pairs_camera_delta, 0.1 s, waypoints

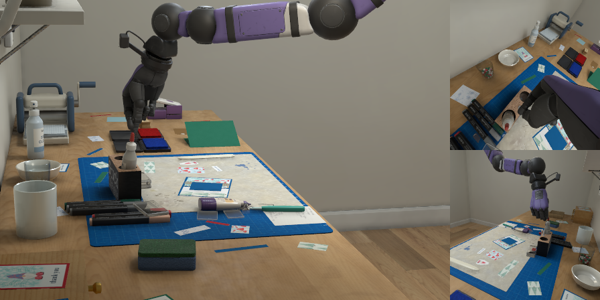R -196 -47 1570, -10 98 -19, -46 13 88, 0, tips 9 47 120, 20 39 115, 7 35 73, -9 30 75, -18 32 68. Camera 1240, 2 -97 -25

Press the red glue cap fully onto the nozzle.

position x=+5 y=-11 z=-3 rotation rx=+5.0 ry=-1.4 rz=+1.3 grip=+1 thumb thumb_x=+7 thumb_y=-2 thumb_z=+2 index index_x=-2 index_y=+11 index_z=+5 middle middle_x=+0 middle_y=+1 middle_z=+12 ring ring_x=+0 ring_y=+0 ring_z=+0 little little_x=+0 little_y=+0 little_z=+2
